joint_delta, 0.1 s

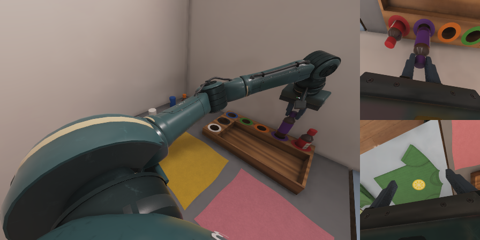R joints 124 64 -84 118 -58 113 -118, 320 -267 261, 0 0 -100, 0 100 0, 110. L joints 90 18 -68 54 64 -88 33, 682 156 161, 40 -1 -92, -1 100 -2, 22. Torso joints 278. Base. Camera 78 73 422, 45 68 -58, 83 -56 0

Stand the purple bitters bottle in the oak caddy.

L492505500508497505503494
